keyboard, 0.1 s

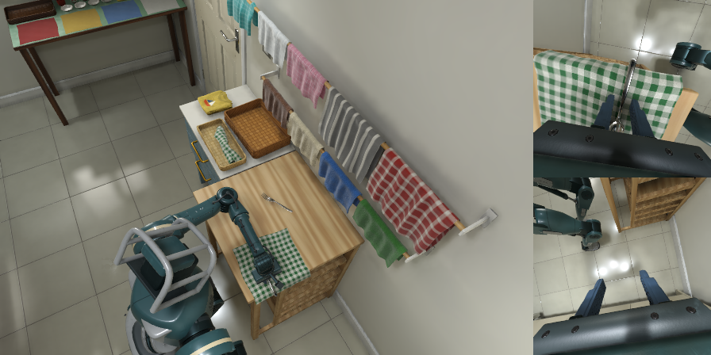R 217 1413 135, -17 94 30, 88 1 48, 60. L 60 1484 551, 14 99 6, -89 15 -43, 28. Base. Camera 1510, 3 81 59, 100 -3 0

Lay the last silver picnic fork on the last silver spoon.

L> r9 w2
